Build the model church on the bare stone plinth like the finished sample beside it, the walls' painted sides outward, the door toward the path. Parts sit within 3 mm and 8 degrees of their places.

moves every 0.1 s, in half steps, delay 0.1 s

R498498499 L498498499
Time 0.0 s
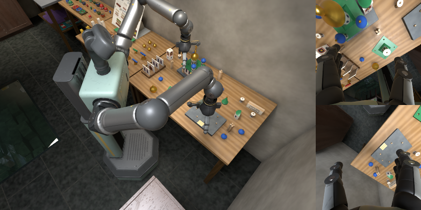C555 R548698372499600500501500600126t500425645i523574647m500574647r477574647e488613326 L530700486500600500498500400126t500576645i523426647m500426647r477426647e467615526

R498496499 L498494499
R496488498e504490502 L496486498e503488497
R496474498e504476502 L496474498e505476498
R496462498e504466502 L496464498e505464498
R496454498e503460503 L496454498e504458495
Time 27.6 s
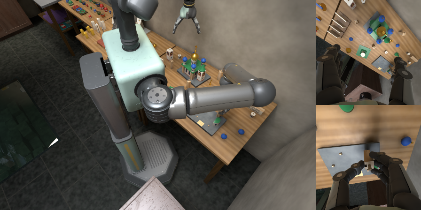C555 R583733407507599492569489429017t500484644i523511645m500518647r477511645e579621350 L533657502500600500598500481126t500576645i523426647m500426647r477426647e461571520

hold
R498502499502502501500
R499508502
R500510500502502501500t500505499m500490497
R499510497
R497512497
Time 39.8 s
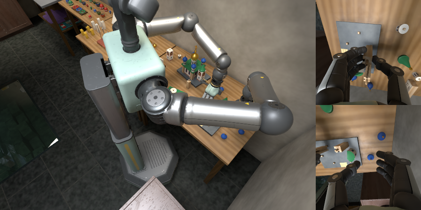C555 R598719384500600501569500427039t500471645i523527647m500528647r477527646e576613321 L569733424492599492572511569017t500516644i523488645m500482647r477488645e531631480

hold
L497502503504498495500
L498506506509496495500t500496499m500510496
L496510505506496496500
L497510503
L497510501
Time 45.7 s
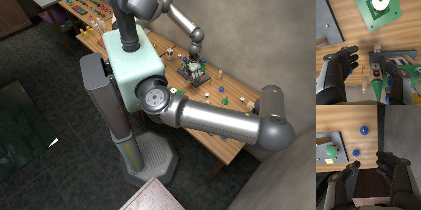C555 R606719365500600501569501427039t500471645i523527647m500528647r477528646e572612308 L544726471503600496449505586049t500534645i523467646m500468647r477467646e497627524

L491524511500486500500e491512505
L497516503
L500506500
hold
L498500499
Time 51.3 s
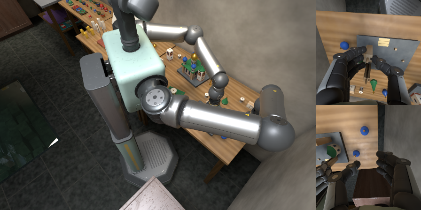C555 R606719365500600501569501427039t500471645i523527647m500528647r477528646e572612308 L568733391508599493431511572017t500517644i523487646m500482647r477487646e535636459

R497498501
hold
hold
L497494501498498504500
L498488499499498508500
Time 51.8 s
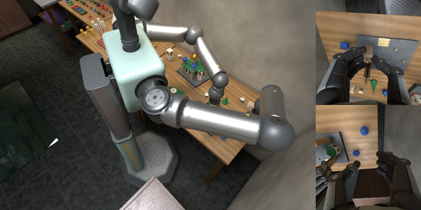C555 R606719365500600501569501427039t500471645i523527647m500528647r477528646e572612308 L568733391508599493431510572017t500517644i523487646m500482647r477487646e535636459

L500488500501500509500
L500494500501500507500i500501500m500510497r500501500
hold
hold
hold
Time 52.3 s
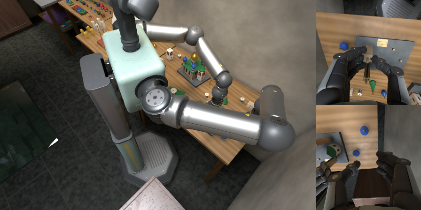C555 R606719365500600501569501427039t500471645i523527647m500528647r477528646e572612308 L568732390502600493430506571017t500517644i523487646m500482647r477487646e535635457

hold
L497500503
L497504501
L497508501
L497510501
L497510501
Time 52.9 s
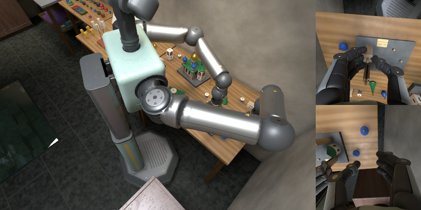C555 R606719365500600501569501427039t500471645i523527647m500528647r477527646e572612308 L568733391502600493430506571017t500517644i523488646m500482647r477488645e535636457

L497512501
L497510501
L497506501
L497502501
hold
hold
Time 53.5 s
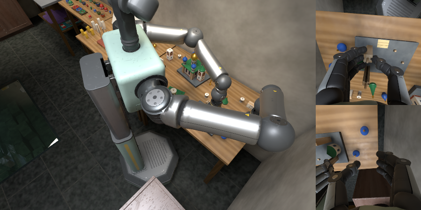C555 R606719365500600501569501427039t500471645i523527647m500528647r477528646e572612308 L568736391502600493430506571017t500517644i523488646m500482647r477488645e535638456

L497500501t500497500m500505499
L497498501t500499500m500501500
Lt500501500i500499500m500499500r500499500
hold
Lt500501500i500498500m500499500r500498500
Lt500502500i500498500m500499500r500498500
Lt500506499i500494500m500495499r500494500
Lt500509500i500491501m500494500r500491501
Lt500506500i500491501m500495500r500491501
Lm500498500
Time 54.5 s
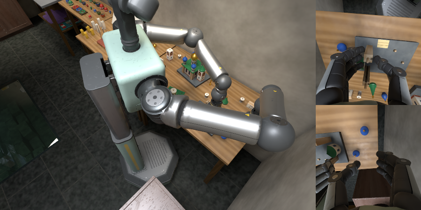C555 R606719365500600501569501427039t500471645i523527647m500528647r477528646e572612308 L568736391502600493430506571030t500524644i523481646m500476647r477481646e535638456

hold
L497486501t500504500i500495500m500497499r500495500
L497472503t500507500i500492500m500494500r500492500
L503456519500496500500t500508500i500492500m500492500r500492500
L509448541500492500500i500494500m500494500r500494500e501462535
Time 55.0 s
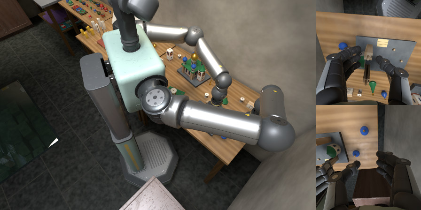C555 R606719365500600501569501427039t500471645i523527647m500528647r477528646e572612308 L568733391502600493430506571037t500528645i523474646m500473646r477474646e535636457

L519456569500488500500t500504500e499446549
L529472592500484500500e497460559
L532486604502482501500e489478563
L534492605501480498500
L534498605501480498500
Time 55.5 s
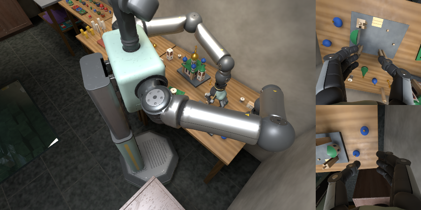C555 R606719365500600501569501427039t500471645i523527647m500528647r477528646e572612308 L575724413503600494421506561049t500534645i523468646m500467647r477468646e534626471

L532500604502478501500
L532498604503476499500
L532496606503476499500
L533496609503476499500
L534498605501476498500
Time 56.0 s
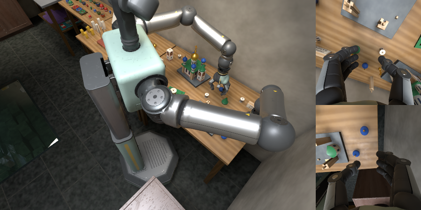C555 R606719365500600501569501427039t500471645i523527647m500528647r477528646e572612308 L584724439505600496411506544049t500534645i523468646m500467647r477468646e528626487

L534498605501474498500e489496526
L532498604502476501500
L534496605502478501500
L534498605503478499500
L532500604503478499500
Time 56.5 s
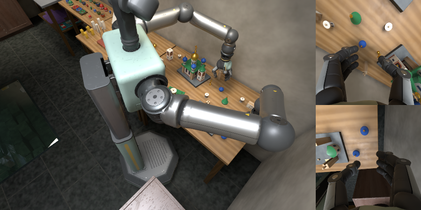C555 R606719365500600501569501427039t500471645i523527647m500528647r477528646e572612308 L594723468505600498403505523049t500534645i523468646m500467647r477468646e525625494

L532502604501480498500
L530512595501484498500
L524524584502488501500
L514528554502492501500
L506524526501494498500e515532459
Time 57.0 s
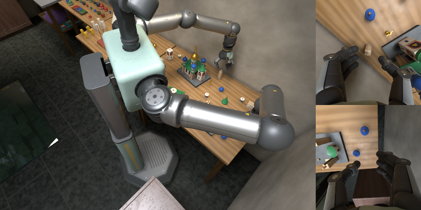C555 R606719365500600501569501427039t500471645i523527647m500528647r477528646e572612308 L603727496505600500400505506049t500534645i523468646m500467647r477468646e528631488

L498518510
L494512504
L493506501
hold
hold
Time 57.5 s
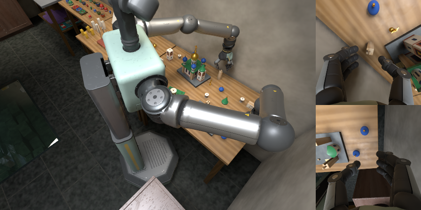C555 R606719365500600501569501427039t500471645i523527647m500528647r477528646e572612308 L604731498506600500400506504049t500534645i523468646m500467647r477468646e529636483

hold
hold
hold
L487498499
hold
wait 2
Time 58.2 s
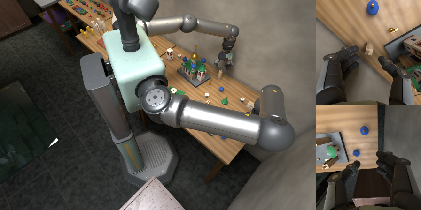C555 R606719365500600501569501427039t500471645i523527647m500528647r477528646e572612308 L603731498506600500400506504049t500534645i523468646m500467647r477468646e529635485

hold
L492500499500506500500t500497500i500503500m500503500r500503500
L489508500501512498500t500494500i500506500m500507500r500506500
L488522502501512498500t500490500i500510500m500510500r500510500
L491534501500510500500t500488500i500511500m500511500r500511500
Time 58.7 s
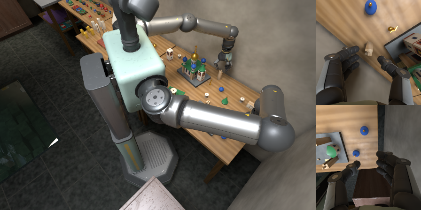C555 R606719365500600501569501427039t500471645i523527647m500528647r477528646e572612308 L603733498506600500401506510043t500531645i523471646m500471647r477471646e528635486

L494536500t500488500i500512500m500512500r500512500
L494530498t500489500i500511500m500511500r500511500
L494520500t500497500i500502500m500502500r500502500
L492512499i500501500m500501500r500501500
L492508499i500502500r500502500
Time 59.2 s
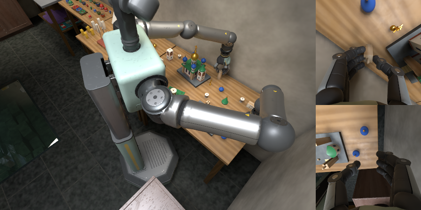C555 R606719365500600501569501427039t500471645i523527647m500528647r477528646e572612308 L603741498506600500401506513020t500519645i523484647m500482647r477484647e529642480

L491506501t500497499i500502499m500503499r500502499
Lt500493498i500504499m500505499r500504499
Lt500490497i500504499m500506498r500504499
hold
Lt500493498m500507498
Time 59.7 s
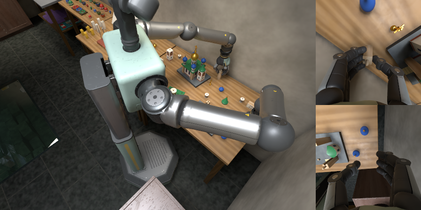C555 R606719365500600501569501427039t500471645i523527647m500528647r477527646e572612308 L603742498506600500401506513017t500517644i523487646m500482647r477487646e529644479

Lm500509497
L492484499i500501499r500501499
L491468496m500510497
L481448483500504500500
L470436468500508500500
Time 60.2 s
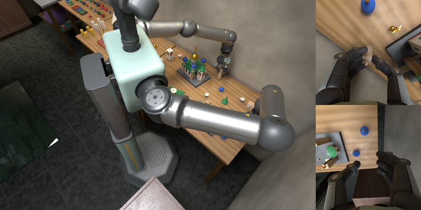C555 R606719365500600501569501427039t500471645i523527647m500528647r477528646e572612308 L603739498506600500401506513017t500516644i523489645m500481647r477489645e529641482

L461434449500512500500e472442566
L449444425498514499500
L443454409498516499500
L442462404498518499500
L441472406498520499500
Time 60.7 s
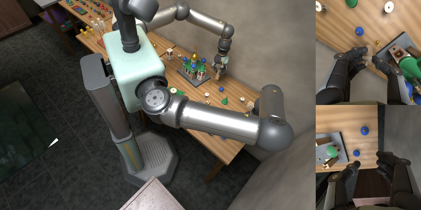C555 R606719365500600501569501427039t500471645i523527647m500528647r477528646e571613307 L591723479507600499403507525017t500516644i523490645m500481647r477490645e521627501

L441472406498520499500
L440474406498522499500e503482499
L441474408500522500500e509476489
L440474406498522499500e514466478
L439480407498520499500e514474476
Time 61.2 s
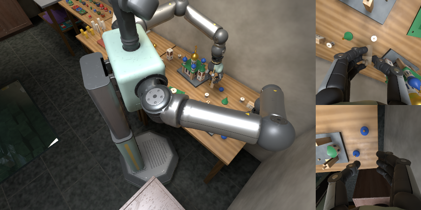C555 R606719365500600501569501427039t500471645i523527647m500528647r477528646e572612308 L576716453509600498410509544017t500516644i523490645m500481647r477490645e519621503

L441480406498520499500e519488471
L441486406498522499500e522494462
L440494406498522499500e526498454
L440504406498520499500
L443518409498518499500
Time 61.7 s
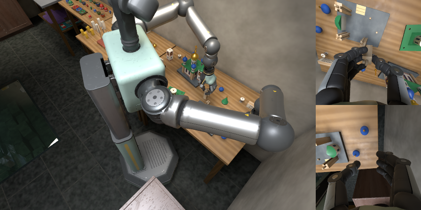C555 R606719365500600501569501427039t500471645i523527647m500528647r477527646e572613308 L563713430509599495420510559017t500516644i523490645m500481647r477490645e524617494

L447538415497516501500
L455558431497514501500
L469570455498512499500
L481564477498508499500
L492546492498504499500
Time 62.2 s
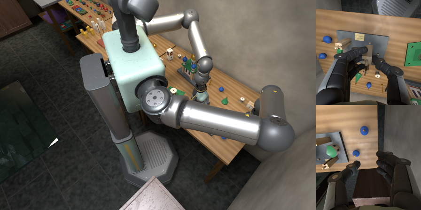C555 R606719365500600501569501427039t500471645i523527647m500528647r477528646e572613308 L550727408508599493430511570017t500516644i523490645m500481647r477490645e531627481

L496528498
L498516499
L497506501e502496496
L497502501e502494496
Le500498500
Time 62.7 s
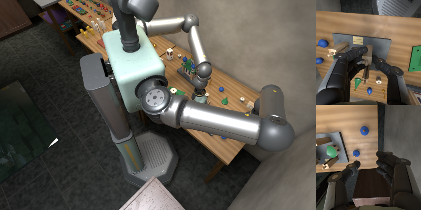C555 R606719365500600501569501427039t500471645i523527647m500528647r477528646e572613308 L550733408508599492430511571017t500516644i523490645m500481647r477490645e531632479

hold
hold
hold
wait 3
L501498503
hold
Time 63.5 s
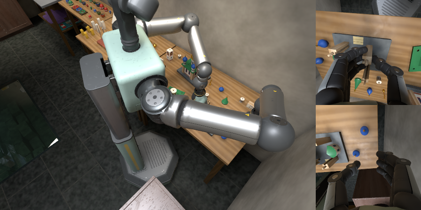C555 R606719365500600501569501427039t500471645i523527647m500528647r477528646e572612308 L550734408508599492430511571017t500516644i523490645m500481647r477490645e531631479

L501498503
hold
hold
L497502501504504502500
L497506501505504504500
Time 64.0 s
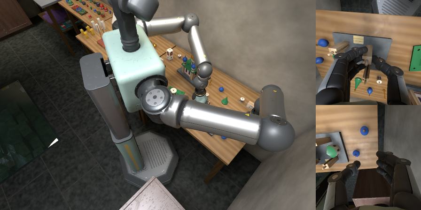C555 R606719365500600501569501427039t500471645i523527647m500528647r477528646e572612308 L551734408508599492431511571017t500516644i523490645m500481647r477490645e531631479

L498508499
L497510501502502501500
L497512503
L497512501t500495499m500511497
L497510501
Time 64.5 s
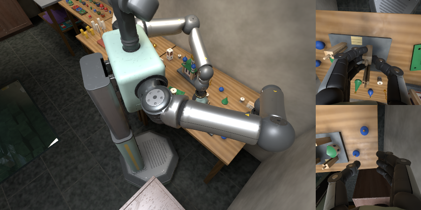C555 R606719365500600501569501427039t500471645i523527647m500528647r477528646e572612308 L551737408506600495432508573017t500516644i523490645m500481647r477490645e532632476

L497506501
L497502501
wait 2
Lt500497499m500505498
L497498501t500501500m500501500
Li500499500m500499500r500499500
Lt500501500
Lt500501500i500498500m500499500r500498500
Lt500502500i500498500m500499500r500498500
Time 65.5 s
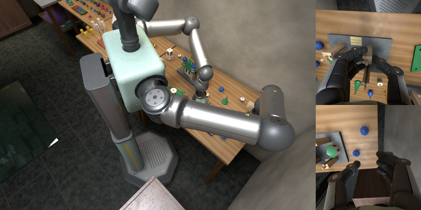C555 R606719365500600501569501427039t500471645i523527647m500528647r477528646e572612308 L551738408506600495432508573021t500518645i523488645m500480648r477488645e532634476

Lt500506500i500494501m500495500r500494501
Lt500508500i500490501m500493499r500490501
Li500490501m500496499r500490501
Li500492501r500492501
L497496501t500501500i500497501m500502500r500497501
L497484501t500501500i500497501m500500499r500497501
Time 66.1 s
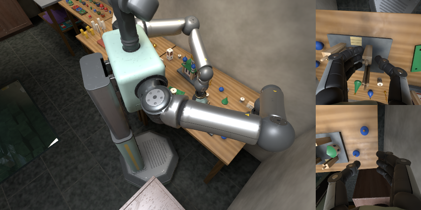C555 R606719365500600501569501427039t500471645i523527647m500528647r477528646e572612308 L551738408506600495432508573033t500526645i523478646m500475647r477478646e532634476

L495468502t500501500m500499500
L488448512500506500500m500499500
L478434528500512500500
L460440555500520500500i500499500r500499500
Re502502505 L443458580500526500500e466460581
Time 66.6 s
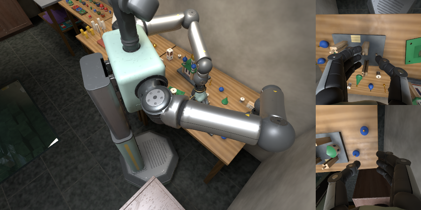C555 R606719365500600501569501427039t500471645i523527647m500528647r477527646e572612308 L548726412506600494437508577034t500526645i523476647m500475647r477476647e531627481

L435476594500530500500e454470589
L434490596500532500500e446480594
L433498593501534503500
L432502595501536503500
L432506595500538500500
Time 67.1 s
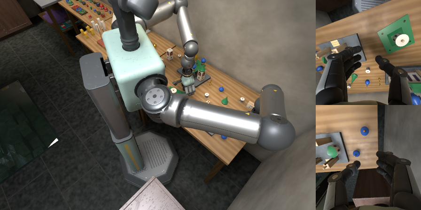C555 R606719365500600501569501427039t500471645i523527647m500528647r477528646e572612308 L530722437504600493462508592034t500526645i523475647m500475647r477475647e518619505

L433502593500540500500
L432504595502542501500e402492579
L432504595502542501500e392490572
L432504595500542500500
L433504593500542500500
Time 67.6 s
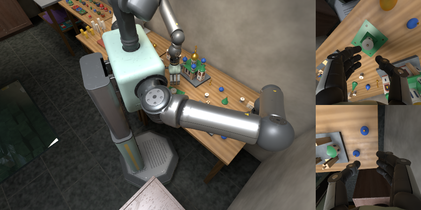C555 R606719365500600501569501427039t500471645i523527647m500528647r477528646e572612308 L514723460501600492495508600034t500526645i523475647m500475647r477475647e491619528

L435504594502542501500e359518547
L435504594502542501500e352526534
L432504595502542501500e349520519
L433502593502540501500e355514505
L435502594502538501500
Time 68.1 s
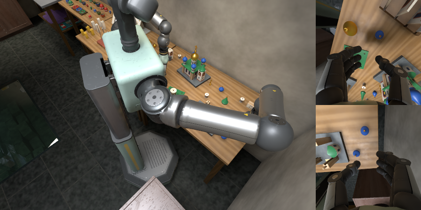C555 R606719366500600501569501427039t500471645i523527647m500528647r477528646e572613308 L494724488498600492537508593034t500526645i523475647m500475647r477475647e450623539

L435504594500536500500
L436506592500534500500
L435508590502532501500e405514469
L439518585502528501500e431502473
L446528577502524501500
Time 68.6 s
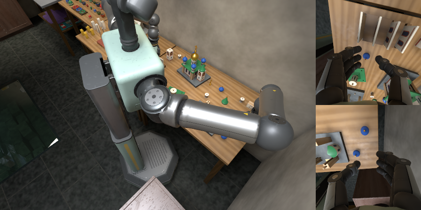C555 R606719366500600501569501427039t500471645i523527647m500528647r477528646e572612308 L476726513495600493564509577034t500526645i523475647m500475647r477475647e415629532

L464534550502518501500
L484530524503510499500
L493522506503504499500
L496514498
L499506497
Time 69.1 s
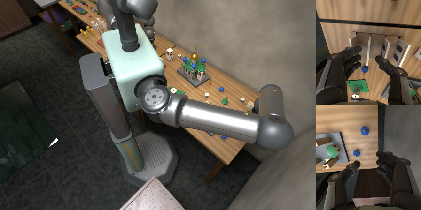C555 R606719366500600501569501427039t500471645i523527647m500528647r477528646e572612308 L469734523494600494572508569034t500526645i523475647m500475647r477475647e409628529

hold
L499498497500500500500
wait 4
L499498497
L500498496
hold
hold
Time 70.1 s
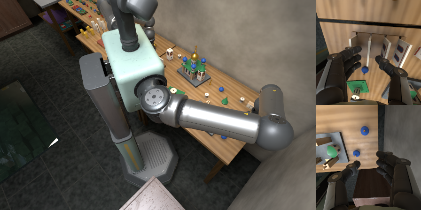C555 R606719366500600501569501427039t500471645i523527647m500528647r477527646e572612308 L469735523494600494572508569034t500526645i523475647m500475647r477475647e409628529

hold
L499504497t500496500i500503500m500503500r500503500
L499508497501500498500t500495500i500505500m500505500r500505500
L498514499t500494500i500505500m500505500r500505500
L496518498t500495500i500505500m500505500r500505500
L499516497t500495500i500505500m500505500r500505500
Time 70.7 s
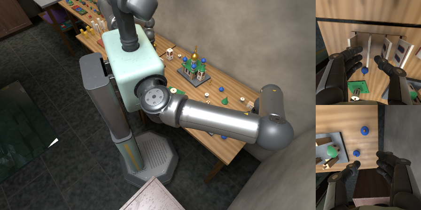C555 R606719366500600501569501427039t500471645i523527647m500528647r477527646e572612308 L469736522495600495572508569028t500523645i523478647m500478647r477478647e410628529

L499512497t500495500i500505500m500505500r500505500
L499508497t500495500i500505500m500505500r500505500
L498506499t500495500i500505500m500505500r500505500
L498504499t500495500i500505500m500505500r500505500
L498502499t500495500i500505500m500505500r500505500
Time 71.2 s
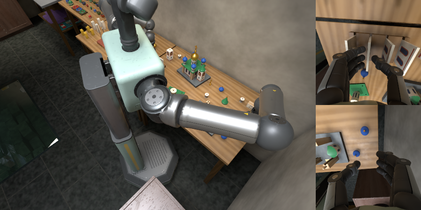C555 R606719366500600501569501427039t500471645i523527647m500528647r477528646e572612308 L469740522495600495572508569015t500517645i523485647m500484647r477485647e411629530

Lt500495500i500505500m500505500r500505500
Lt500495500i500505500m500505500r500505500
Lt500495500i500506500m500505500r500506500
Lt500498499i500501499m500501499r500501499
L499498497t500488494i500506497m500506497r500506497
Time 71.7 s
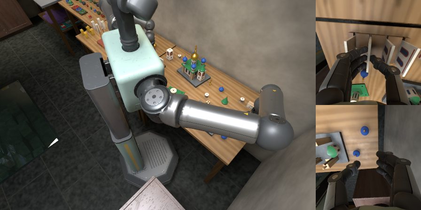C555 R606719366500600501569501427039t500471645i523527647m500528647r477528646e572612308 L469741523495600495572508569003t500512646i523491647m500491647r477491647e412629530

L499486497t500477486i500511494m500511494r500511494
L501466498t500470481i500516492m500516492r500516492
L504442495
L512422486
L534418466t500473483
